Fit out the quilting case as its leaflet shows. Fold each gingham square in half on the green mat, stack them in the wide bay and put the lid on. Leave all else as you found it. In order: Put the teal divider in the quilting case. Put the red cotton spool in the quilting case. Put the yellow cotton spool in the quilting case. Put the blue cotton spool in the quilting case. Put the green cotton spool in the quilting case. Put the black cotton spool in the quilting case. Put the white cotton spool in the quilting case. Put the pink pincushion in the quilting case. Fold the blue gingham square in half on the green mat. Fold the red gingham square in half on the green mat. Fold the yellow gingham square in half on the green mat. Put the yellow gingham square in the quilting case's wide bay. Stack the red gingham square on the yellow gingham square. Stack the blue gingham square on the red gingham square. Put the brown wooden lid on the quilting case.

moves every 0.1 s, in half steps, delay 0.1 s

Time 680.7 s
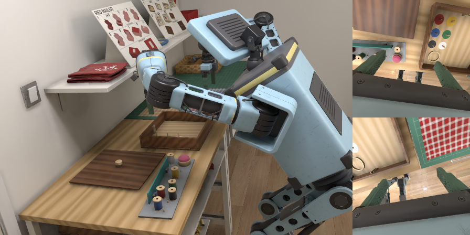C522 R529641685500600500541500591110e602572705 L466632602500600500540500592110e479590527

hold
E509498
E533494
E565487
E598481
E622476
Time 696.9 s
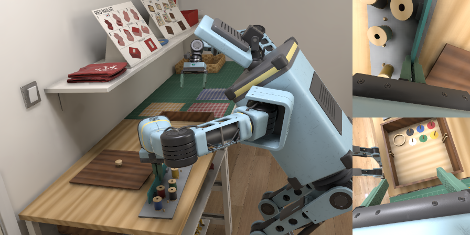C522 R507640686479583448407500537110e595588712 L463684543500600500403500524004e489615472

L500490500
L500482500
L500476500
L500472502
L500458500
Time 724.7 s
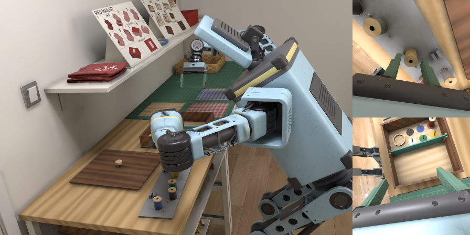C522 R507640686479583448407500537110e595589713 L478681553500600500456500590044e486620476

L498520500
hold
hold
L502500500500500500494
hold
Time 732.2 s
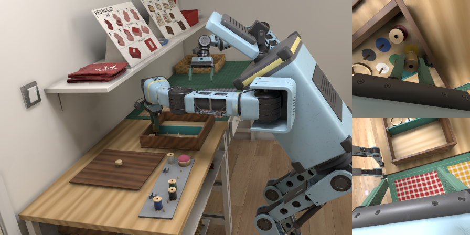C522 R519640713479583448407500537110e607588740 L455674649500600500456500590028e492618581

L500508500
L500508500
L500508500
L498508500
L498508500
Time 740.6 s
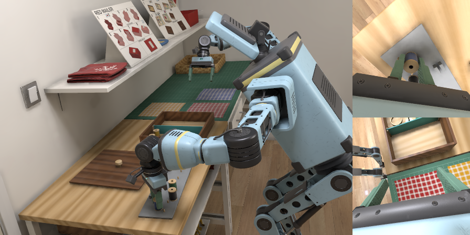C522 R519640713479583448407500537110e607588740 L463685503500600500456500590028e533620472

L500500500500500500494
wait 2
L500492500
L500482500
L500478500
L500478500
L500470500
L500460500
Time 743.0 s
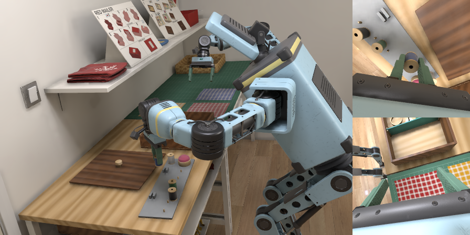C522 R519640713479583448407500537110e607589740 L464667552500600500456500590028e508619489

L502500601
L502500601
L502500599500500500500
L502500599
L502500601e465494583
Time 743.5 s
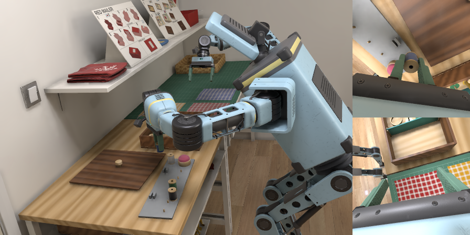C522 R519640713479583448407500537110e607589739 L464667580500600500456500590028e494620509

L502500601
L502500601
L502502599
L502500599
L502498601
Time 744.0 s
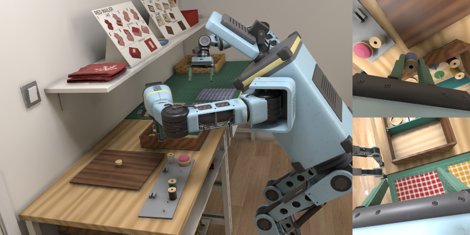C522 R519640713479583448407500537110e607588740 L464668607500600500456500590028e486619534

L502498597
L501500581
L501502557
L501512528
L499522508
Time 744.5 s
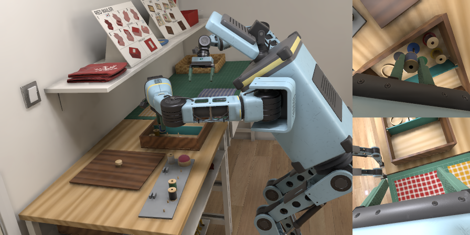C522 R519640713479583448407500537110e607588740 L465668630500600500456500590028e485619556

L498528500
L500526498
L500516498
hold
hold
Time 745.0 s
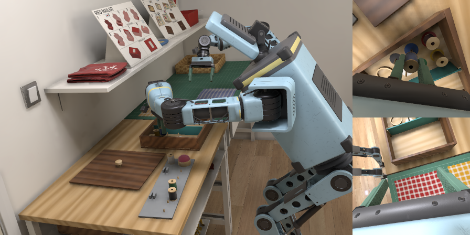C522 R519640713479583448407500537110e607588740 L465673631500600500456500590028e485622557

L500500500
L498502500
L496504501
L498504500
L500506500
L500508500
L500508498
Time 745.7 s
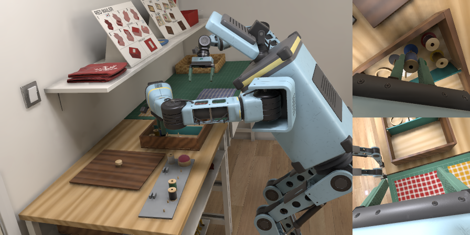C522 R519640713479583448407500537110e607588740 L464675631500600500456500590028e485623557

L500506500
L500508500
L500508500
L500508500
L500508500
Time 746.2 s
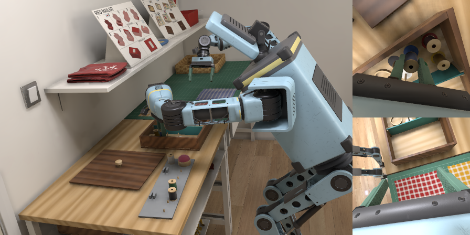C522 R519640713479583448407500537110e607588740 L464677631500600500456500590028e485624557

L500514500
L500520500
L500524500
L498522500
L500516500
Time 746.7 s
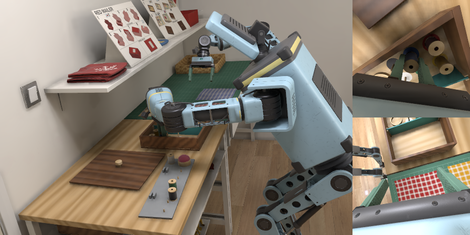C522 R519640713479583448407500537110e607588740 L464681631500600500456500590028e485626557

L500510500
L500510500
L500510500
hold
hold
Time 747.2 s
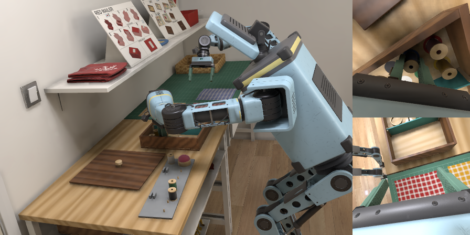C522 R519640713479583448407500537110e607588740 L464684631500600500456500590028e486628557

L500504500500500500510
hold
L500502500
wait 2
L500498500
L500496500
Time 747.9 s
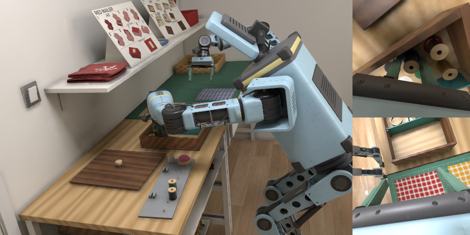C522 R519640713479583448407500537110e607588740 L464685631500600500456500590038e486628557

L500496500
L500484500
L500462500e498474500
L500446500
L500444500
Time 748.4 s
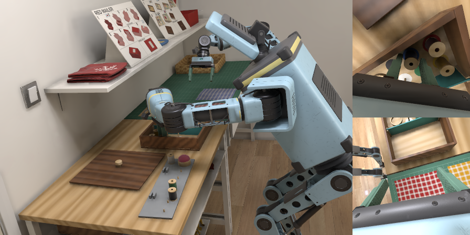C522 R519640713479583448407500537110e607588740 L464680631500600500456500590038e485625557

L500458500
L500480500
hold
hold
hold
L504500473500498500500
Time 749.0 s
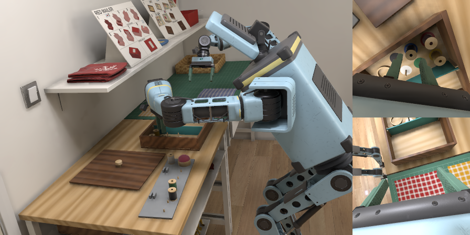C522 R519640713479583448407500537110e607588740 L464671631500600500456500590038e485620557

L507500444
L507500420500496500500
L511500407500494498503
L512498399
L512498397500496500500
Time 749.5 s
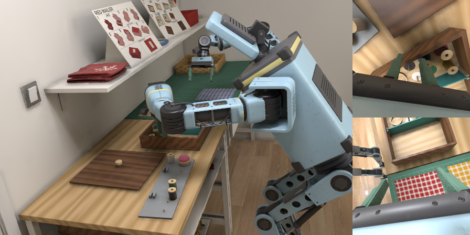C522 R519640713479583448407500537110e607588740 L466671616500600500453500588041e485621541

L512500397500494500500
L512500399500494498500
L512500399498496498500e534494407
L510500399498496500500e540492410
L510498399500494500500
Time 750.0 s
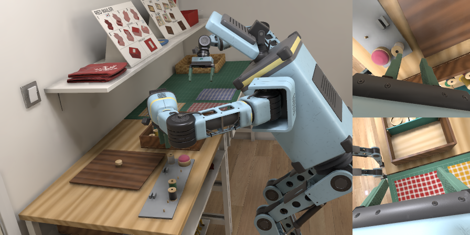C522 R519640713479583448407500537110e607589740 L469671588500600500449500586041e492621514

L512498399500494500503
L512500399500496498500
L510498401500496498500
L512500399498494500500
L512500399498494500500
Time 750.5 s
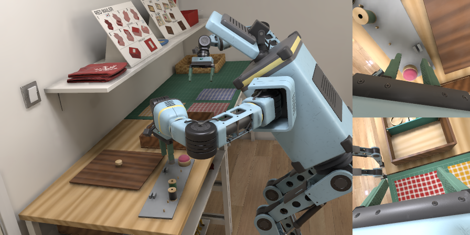C522 R519640713479583448407500537110e607588740 L473671560500600501445500584044e507621491

L510500399500494500500
L511498403
L510498421500496500500
L505500444
L501500471
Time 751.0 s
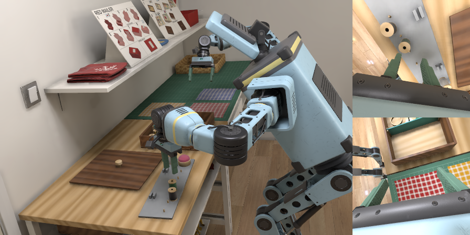C522 R519640713479583448407500537110e607588740 L476670534500600501441499581044e527619475

L500500490
hold
hold
L498526498
L497548496
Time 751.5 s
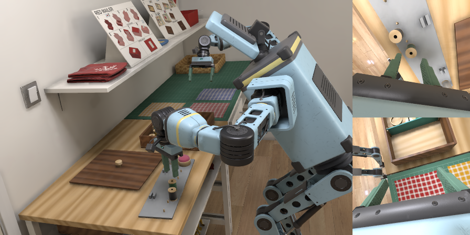C522 R519640713479583448407500537110e607588740 L476670530500600500441500581044e529619474

L498550498
L500538500
L500534500
L500532500
L500520500
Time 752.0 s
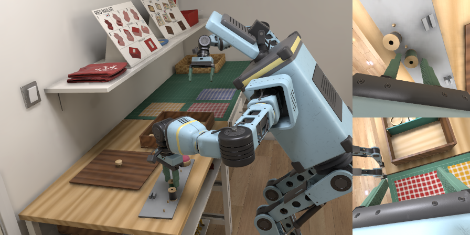C522 R519640713479583448407500537110e607588740 L476682529500600500441500581044e529620474

hold
hold
L500500500500500500494
hold
L500500500500500500494
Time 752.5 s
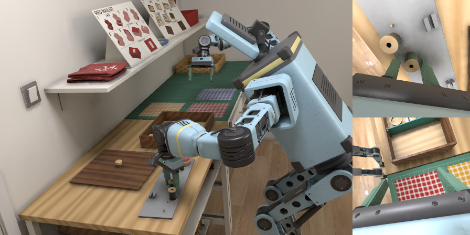C522 R519640713479583448407500537110e607588740 L476684529500600500441500581038e529620474

L500500500500500500494
L500500500500500500494
L500500500500500500494
L500500500500500500494
hold
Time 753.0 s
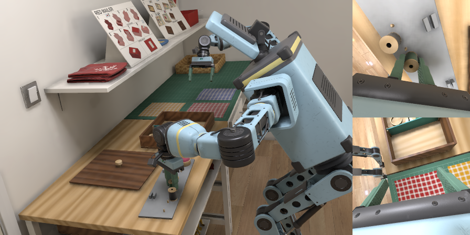C522 R519640713479583448407500537110e607588740 L476684529500600500441500581028e529620474

hold
L500500500500500500494
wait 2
L500490500
L500482500
L500480500
L500478500
L500470500
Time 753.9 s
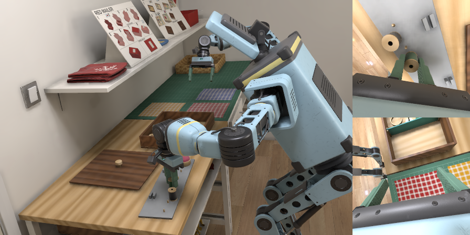C522 R519640713479583448407500537110e607588740 L476681529500600500441500581028e529620474

L500460500
L500456500
L501458504
L499464520
L498472537
